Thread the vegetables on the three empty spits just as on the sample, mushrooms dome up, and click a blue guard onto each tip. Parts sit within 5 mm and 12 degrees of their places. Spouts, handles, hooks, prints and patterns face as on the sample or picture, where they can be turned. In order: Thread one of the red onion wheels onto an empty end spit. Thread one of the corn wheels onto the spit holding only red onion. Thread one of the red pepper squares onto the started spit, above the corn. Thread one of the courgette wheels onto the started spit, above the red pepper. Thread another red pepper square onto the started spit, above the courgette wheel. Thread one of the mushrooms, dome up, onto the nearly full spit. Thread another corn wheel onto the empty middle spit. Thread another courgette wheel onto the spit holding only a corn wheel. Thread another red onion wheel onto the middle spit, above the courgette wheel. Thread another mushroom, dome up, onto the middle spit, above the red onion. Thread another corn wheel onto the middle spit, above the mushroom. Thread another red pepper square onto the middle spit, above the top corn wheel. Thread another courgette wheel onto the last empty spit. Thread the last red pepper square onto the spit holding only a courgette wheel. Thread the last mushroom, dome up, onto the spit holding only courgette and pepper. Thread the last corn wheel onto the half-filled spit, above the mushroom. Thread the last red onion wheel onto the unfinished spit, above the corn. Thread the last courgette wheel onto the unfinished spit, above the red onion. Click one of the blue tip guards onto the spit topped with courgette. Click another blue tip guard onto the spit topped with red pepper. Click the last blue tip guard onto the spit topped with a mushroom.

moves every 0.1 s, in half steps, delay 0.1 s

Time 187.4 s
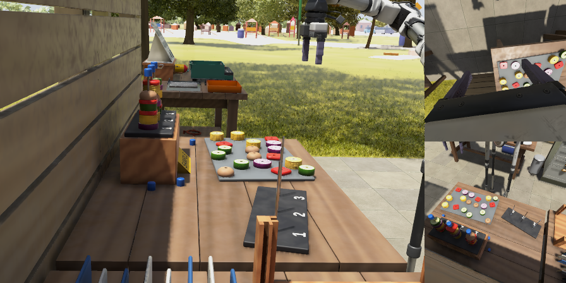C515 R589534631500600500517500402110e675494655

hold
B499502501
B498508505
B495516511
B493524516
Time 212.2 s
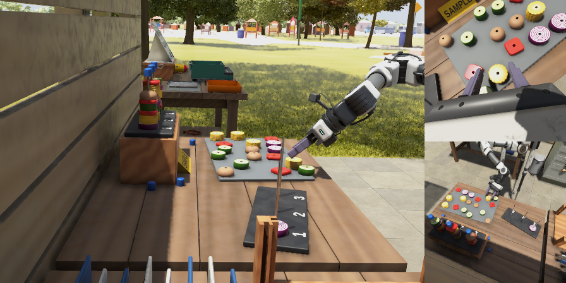C515 R563591547434570527538499593056e654534604

hold
R500500500
hold
R499506502
R501510503
R501512503
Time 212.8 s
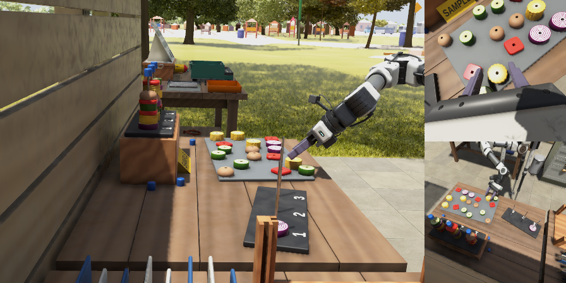C515 R563592548434570527538500593056e654535604

R502510501
R502510501
R500512500
R500512500
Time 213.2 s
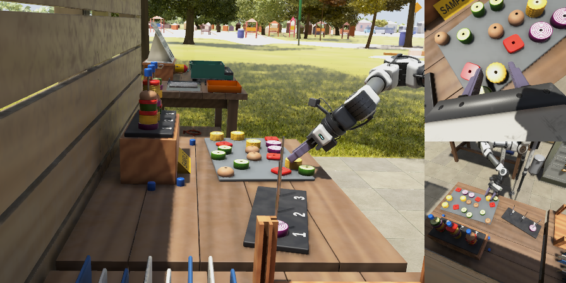C515 R563594548434570527538500593056e654536604

R500512500
R500510500
R500510500
R500512500
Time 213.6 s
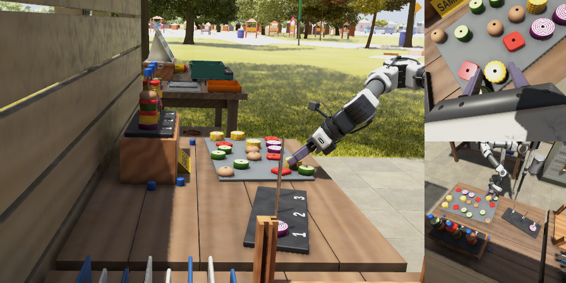C515 R563597548434570527538500593056e654538604

R500512500
hold
hold
R500500500500500500480
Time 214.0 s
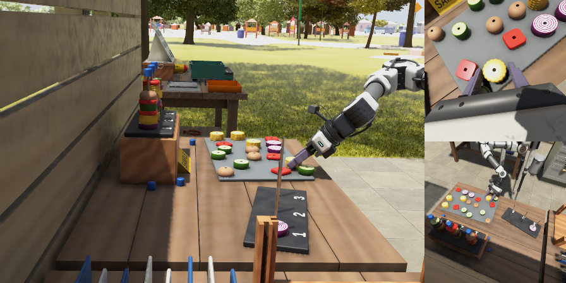C515 R563599548435570527538500593056e654539604

hold
hold
hold
hold
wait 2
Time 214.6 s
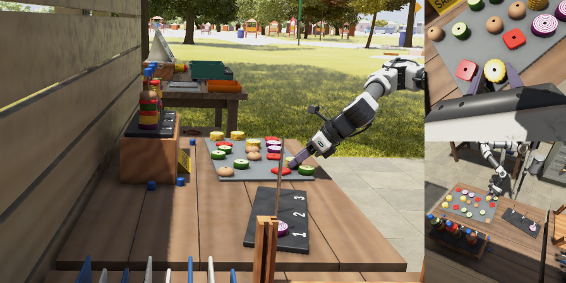C515 R563599548435571527538500593043e654539604

hold
R500486500500500500493
R500472500500500500504
R501454498
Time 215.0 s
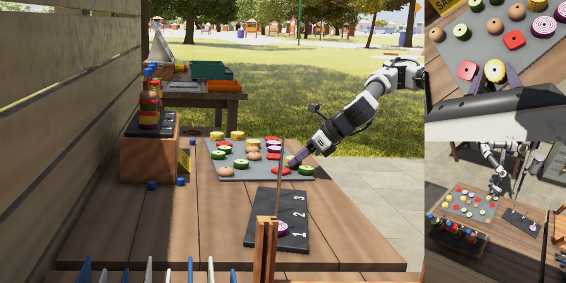C515 R563596548434571527538500593042e654537604

R500440496
R496436489e496460494
R494440484500498500500e492462489
R493442477e488466488
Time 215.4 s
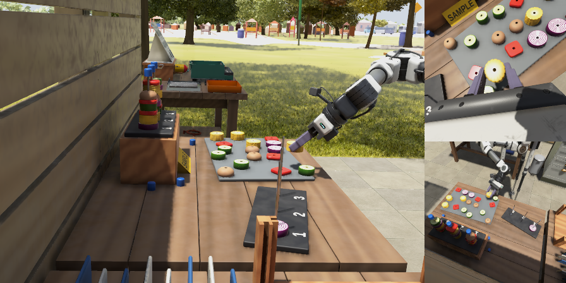C515 R563583546434571527538500593041e654530603

R490444469500498500500e483470485
R489448459500496500500e475472479
R487450452500496500500
R485454444500496500500
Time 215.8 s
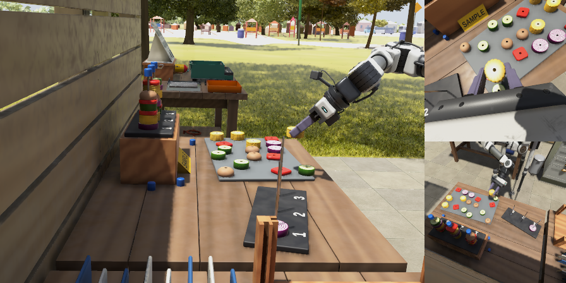C515 R560572538434571525535499594041e649524599

R483458439500496500500
R482462431500496500500
R480466426500494500500
R477470418500494500500
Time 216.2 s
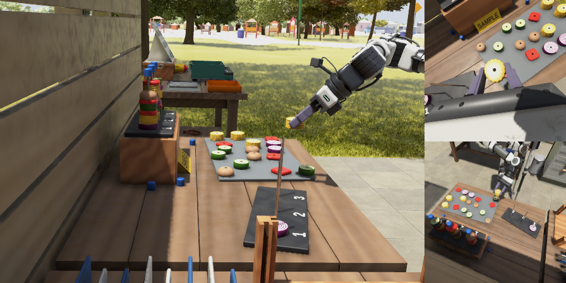C515 R557564523433571523532499595041e639520590

R474472410499494502500
R474476406499494502500
R475482404500494500500
R474484401500492500500
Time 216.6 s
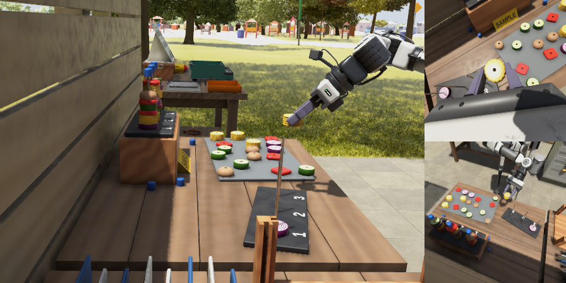C515 R551558503432571520528500596041e627517575

R473486394500492500500
R469488383499492502500
R467488374499492502500
R466490371500492500500
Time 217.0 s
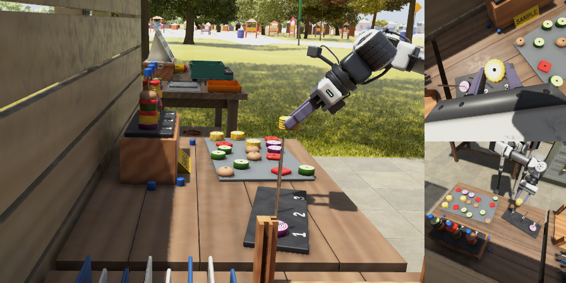C515 R545556479431571516523500597041e617517555

R466490371500492500500
R466494375499494502500
R468500385499496502500
R475508408
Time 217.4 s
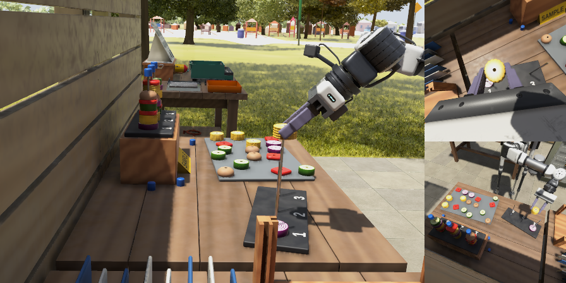C515 R538555452431571514519500598041e611518529

R482516436
R490518466
R494518488
R498514499
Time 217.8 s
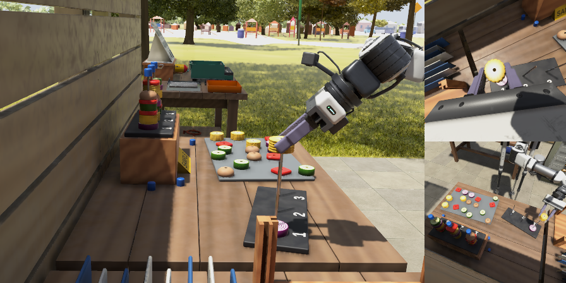C515 R536558443431571513519500598041e611521520

R500510500
hold
hold
hold
R501502503
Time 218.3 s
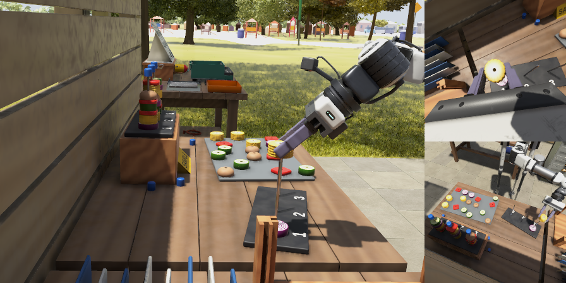C515 R536559443431571513519500598041e611521520

R501506503
R502512501
R500516500
R500520500
